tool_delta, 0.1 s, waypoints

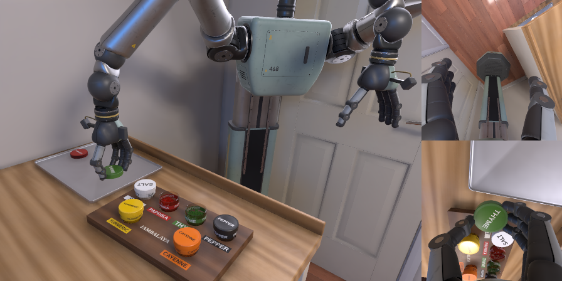R -258 400 710, 0 100 0, 38 0 93, 55, tips 0 -38 145, 23 26 147, 0 34 147, -23 26 146. L 423 227 717, 0 100 0, -97 0 -23, 126, tips 0 76 145, 23 -74 147, 0 -74 147, -23 -74 147. Base. Camera 502, 2 39 92, 100 -5 0

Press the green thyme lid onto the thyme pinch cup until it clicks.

R451491502500500516486t500513498i500492498m500492499r500493498 L500500500500500500500 B500500500
